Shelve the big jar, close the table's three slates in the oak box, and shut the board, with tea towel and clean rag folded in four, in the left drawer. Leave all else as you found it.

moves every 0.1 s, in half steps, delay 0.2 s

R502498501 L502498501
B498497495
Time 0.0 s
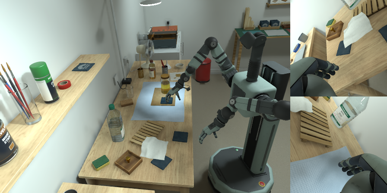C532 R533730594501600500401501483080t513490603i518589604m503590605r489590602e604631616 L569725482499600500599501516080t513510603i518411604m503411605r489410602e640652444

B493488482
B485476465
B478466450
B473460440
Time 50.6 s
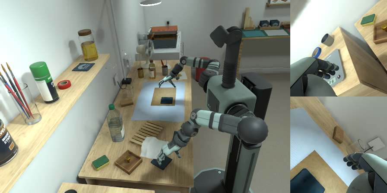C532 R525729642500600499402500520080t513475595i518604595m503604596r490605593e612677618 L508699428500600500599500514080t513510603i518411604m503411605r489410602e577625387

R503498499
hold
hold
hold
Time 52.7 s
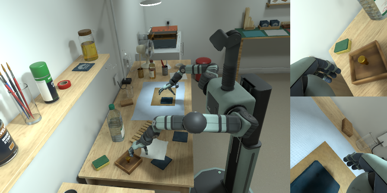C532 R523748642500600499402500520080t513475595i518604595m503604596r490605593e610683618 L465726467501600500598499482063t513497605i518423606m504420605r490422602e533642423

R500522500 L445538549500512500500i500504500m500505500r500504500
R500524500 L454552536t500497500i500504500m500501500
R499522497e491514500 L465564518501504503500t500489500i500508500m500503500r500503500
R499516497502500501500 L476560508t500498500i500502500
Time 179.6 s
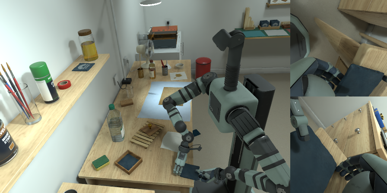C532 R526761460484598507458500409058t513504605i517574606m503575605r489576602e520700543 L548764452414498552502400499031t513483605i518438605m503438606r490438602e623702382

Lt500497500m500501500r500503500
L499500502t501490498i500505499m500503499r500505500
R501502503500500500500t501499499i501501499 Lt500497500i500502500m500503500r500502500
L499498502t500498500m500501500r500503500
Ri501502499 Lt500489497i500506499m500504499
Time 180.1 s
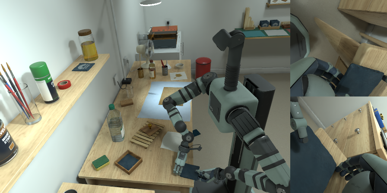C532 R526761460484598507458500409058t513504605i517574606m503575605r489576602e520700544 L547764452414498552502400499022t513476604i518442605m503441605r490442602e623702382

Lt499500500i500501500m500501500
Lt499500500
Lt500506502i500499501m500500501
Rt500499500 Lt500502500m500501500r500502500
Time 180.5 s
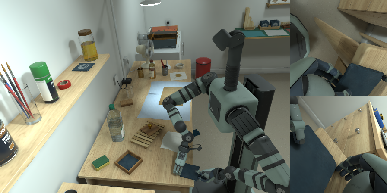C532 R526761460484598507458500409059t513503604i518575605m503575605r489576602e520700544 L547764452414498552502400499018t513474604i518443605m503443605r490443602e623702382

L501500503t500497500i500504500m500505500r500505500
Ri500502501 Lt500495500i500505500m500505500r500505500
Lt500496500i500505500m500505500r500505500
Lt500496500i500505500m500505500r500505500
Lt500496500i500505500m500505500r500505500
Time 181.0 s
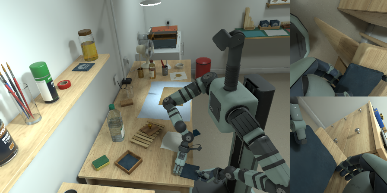C532 R526761460484598507458500409059t513503604i518575605m503575605r489576602e520700544 L547764452414498552502400499013t513473604i518447605m503447605r490448602e623702382

Lt500496500i500505500m500505500r500505500
Lt500496500i500505500m500506500r500505500
Ri500502499 Lt500496500i500506500m500506500r500500499
Lt500499500m500501500r500501499
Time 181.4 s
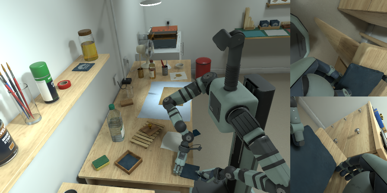C532 R526761460484598507458499409060t513503604i517575606m503575605r489576602e520700544 L547764452414498552502400499004t513469604i518452606m503453606r489453603e623702382

Lt502485494i499508496m500504497r500503499
Rt500501500 Lt504471485i499515492m501508495r501503499
Ri501501500 Lt506463476i498520488m501511493r501505498
Lr501506498
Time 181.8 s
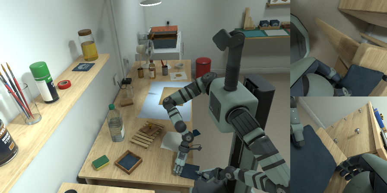C532 R526761460484598507458500409060t512503604i517576605m503575605r489576602e520700544 L547764452414498552502400499001t513468605i517455606m503455606r489455602e623702382

Lt506465478i501522488m500512493r500505498
hold
R502500501t501500501 Lr501506497
Li498521488
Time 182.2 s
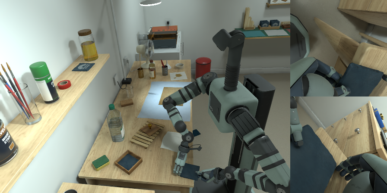C532 R526761460484598507458500409060t512503604i518576605m503575605r489576602e520700544 L547764452414498552502400499000t513466604i518455605m502455605r489455602e623702382

hold
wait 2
R496494505i500500501 L500496500
R487486509 L500492500
R476478513i500499500 L499488497t504465477r500504498
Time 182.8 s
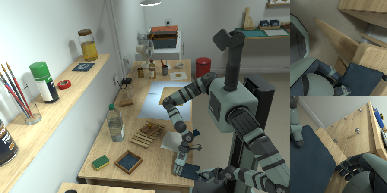C532 R526761460484598507458500409060t512503605i518576605m503575605r490576602e520700544 L547764452414498552502400500000t513467604i518455605m501455605r490455601e623702382

R472474517t500499500i500501500 L498488495
R473474525499502497500t500504500i500498500m500499500 L497488492500502500500
R479476530497502496500t500499499i500501500m500502500r500501500 L497486492
R483478536497504496500 L495484493500502500500t503466478i498524487m503511494r501502499
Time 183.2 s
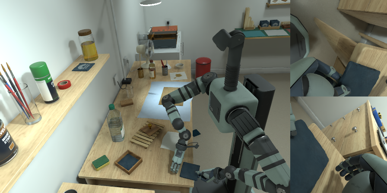C532 R520757463484598507458500409060t513503605i518577606m503575605r490576602e518695548 L547762451414498552502400499000t514466604i518454605m501456604r489457601e621699380

R486480542496504494500t500496499i500502499m500503500r500502500e501494545 L496486494
R488480543497504492500t500497500 L497488492500502500500
R486482542496504494500i500501500 L497488492
R487482540496504494500t500498500i500501500m500501500r500502500 L495486491500502500500
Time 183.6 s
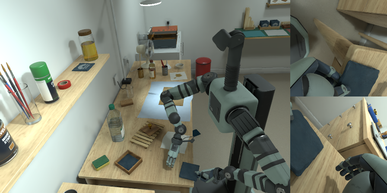C532 R517752471489599505456500410062t513502604i518577605m503577605r489577602e518693558 L546759449415499553501400499000t514466604i518454605m503456605r490457601e619695377

R487480540497504492500r500501500 L495486491498502499500
R486480542497506492500i500502500m500502500r500502500 L497488492t502466479m501511495
R486482542496506494500t500499500i500501500m500501500e510492545 L497488492500502500500
R487480540496504494500t500498500i500502500m500502500r500502500e511494545 L497486492
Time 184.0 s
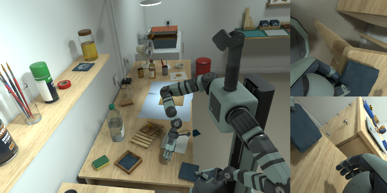C532 R513748480494600503453500412065t513500604i518578605m503578605r489579602e519690568 L544756447416500554501400500000t514466604i518454605m503456605r490457601e616691375

R489482541496504494500t500499500m500501500r500501500 L496486494500502500500
R491486533498504495500t500499500r500501500 L498490495
R493490523m500501500 L498492495
R497492512
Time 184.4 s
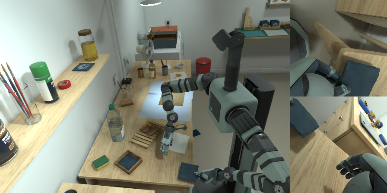C532 R511745488499600501450500413069t513499604i518580605m503580605r489580603e521688577 L543754445417500555500400500000t515466604i518454605m505455605r490457601e613687373

R500496504498500499500
hold
Lt500466479r500501500
hold
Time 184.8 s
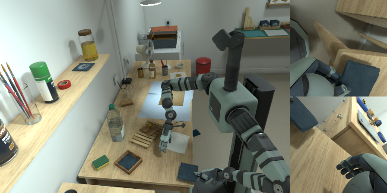C532 R510744490500600500449500414070t513498604i518580605m503581605r489581603e522687579 L543753444417500555500400500000t515466604i518454605m506455605r490457601e612686373

hold
R502498510500502500500t500499500i500501500r500501500 L494492495499502502500r500503499
R500498518500504500500 L483482485500504500500
R499498526500506500500m500501500 L472472475500506500500
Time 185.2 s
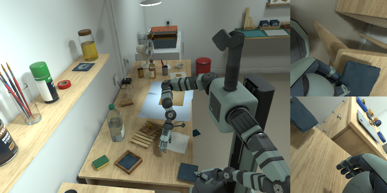C532 R510744490500600500449500414070t513498604i518580605m503581605r489581603e522687579 L543753444417500555500400500000t514466604i518454605m506455606r490456601e612685372

R498498532500506500500 L463466467500506500500
R496496536500506500500t500499500i500501500r500501500 L462464464500508500500
R498496537500506500500 L460462468499508502500
R498496537500508500500i500501500m500501500r500502500e517502528 L459466474498506499500
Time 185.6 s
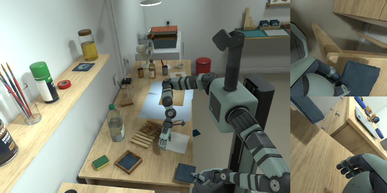C532 R509743496500600500446500416071t512497604i518581605m503581605r489582603e524686585 L536747438419500559500400500000t514466604i518454605m506455606r490457601e603672370

R499496535500508500500r500501500 L456470481497506496500e472460502
R498496532500506500500t500499500i500501500m500502500 L455478496495506496500e477484502
R498496528500506500500m500501500 L457486511494506495500e482506500
R500498529500506500500t500499500i499501500m500501500r500501500 L456490514492506494500e469504501
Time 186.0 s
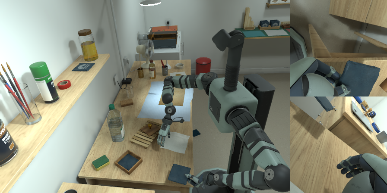C532 R508743503500600500441500419073t512496604i518582605m503582605r489583603e528685591 L526741433423502563499400502000t514466604i518454605m506455606r490457601e597663370

R499496530499506502500m500501500 L448488515491506491500e431478509
R497496534500506500500t500499500i500501500r500502500 L441486521491506491500e404458520
R498498537500506500500m500501500 L437484525491506491500e399448529
R498498537500508500500t500499500i500501500m500501500 L439484526491508491500e406454539
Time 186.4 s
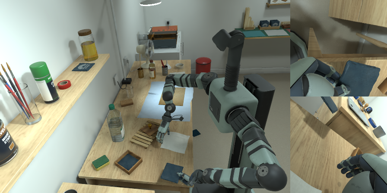C532 R508742509500600500438500422076t512495604i517584605m503584605r489584603e532684596 L516739436426511566493401508000t514466604i518454605m506455606r490457601e584659372

R499496535500508500500m500501500 L442486523491508491500
R499494535500506500500t500499500i500501500m500501500r500501499 L441486521489506490500
R499494535500506500500m500501500 L441486521489506490500
R499496535500508500500t500499500i500501500m500502500r500501500 L440486522491506491500t499467479m499512493r501503499
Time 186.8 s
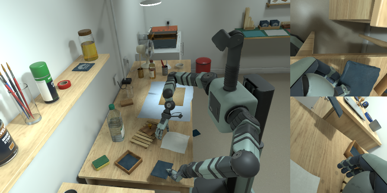C532 R507742517500600500433500425078t512494604i518585605m503584605r489585603e537683602 L502737441431521569486402515000t514466604i518454605m506455606r490457601e565649381

R499498535500508500500m500501500 L440486522491506491500
R497496534500508500500t500499500i500501500m500501500r500501500 L442486523491506491500
R497496534500506500500 L445492527491504491500
R499496535500506500500i500501500m500501500r500501500 L449496533490502493500
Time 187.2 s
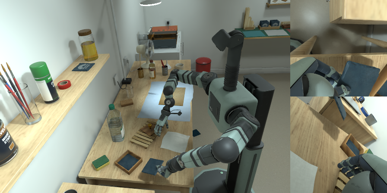C532 R506741525500600500429500429080t512493604i518586605m503586605r489586602e542680607 L489735446436531570480405523000t513466604i517454605m501456605r490458601e553644393

R499496535500508500500 L451498538492502494500
R499496535500508500500t501499500m500502500r500501500 L451500541492500494500
R498496532500506500500m500501500 L452502539492498494500
R498496532500506500500i500501500m500501500r500501500 L454502540492500494500
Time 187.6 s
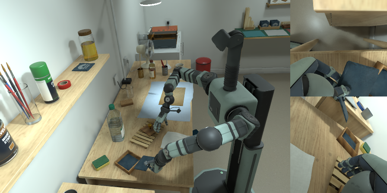C532 R505740532500600500426500433080t512492604i518587605m503587605r489587602e548678612 L477734454440539569475408530000t513466604i517454605m501456605r490458601e542643405

R497496534500508500500t500499500m500501500 L454502540494500495500
R497496534499508502500r500502500 L453502542494500495500
R498496532499508502500m500501500 L452502539492500494500
R500496533500506500500t500499500m500501500 L451500541491498496500
